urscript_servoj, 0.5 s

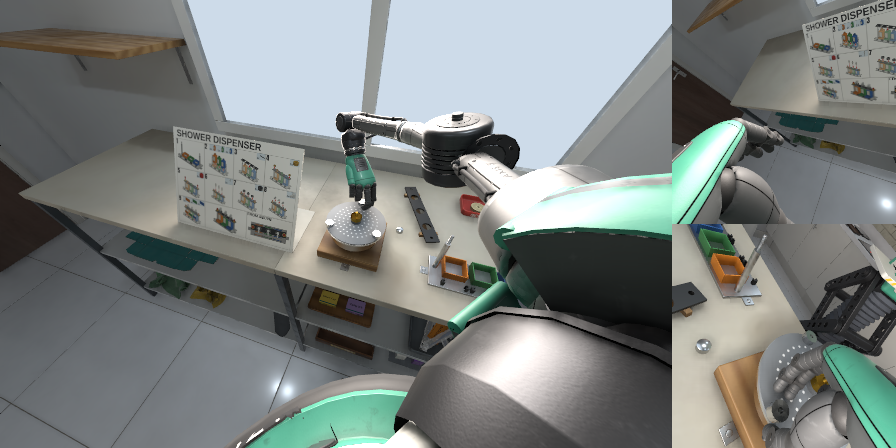R joints 84 38 -98 39 105 -112 -164, 480 -396 111, 1 -2 -100, -97 25 -2, 33, tips 15 23 125, 24 71 125, 6 71 126, -10 40 66, -21 39 60. L joints 91 66 -54 132 79 -100 60, 380 197 391, 0 0 -100, -100 0 0, 96, tips 15 12 123, 21 -106 124, 4 -106 125, -13 -107 122, -28 -104 102. Torso joints 356. Base. Head -32 45. Camera 82 -42 555, 58 -37 -72, -53 -85 2
servoj([1.4576, 0.6686, -1.7171, 0.6829, 1.8391, -1.9475, -2.8600]) # right
rq_move(168) # right
set_thumb([0.015, 0.023, 0.125]) # right
set_index([0.024, 0.071, 0.125]) # right
set_middle([0.006, 0.071, 0.126]) # right
set_ring([-0.010, 0.040, 0.066]) # right
set_little([-0.021, 0.039, 0.060]) # right
servoj([1.5830, 1.1586, -0.9446, 2.3107, 1.3869, -1.7408, 1.0556]) # left
rq_move(0) # left
set_thumb([0.015, 0.012, 0.123]) # left
set_index([0.021, -0.106, 0.124]) # left
set_middle([0.004, -0.106, 0.125]) # left
set_ring([-0.013, -0.107, 0.122]) # left
set_little([-0.028, -0.104, 0.102]) # left
set_torso([0.356])
set_base([0.000, 0.000, 0.0000])
set_head([-0.5566, 0.7847])

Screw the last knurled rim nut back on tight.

servoj([1.4562, 0.6621, -1.7184, 0.6728, 1.8361, -1.9495, -2.8712]) # right
rq_move(198) # right
set_thumb([0.014, 0.028, 0.125]) # right
set_index([0.024, 0.065, 0.125]) # right
set_middle([0.006, 0.064, 0.126]) # right
set_little([-0.021, 0.039, 0.059]) # right
servoj([1.5835, 1.1575, -0.9446, 2.3112, 1.3869, -1.7416, 1.0568]) # left
set_base([0.000, 0.000, 0.0002])
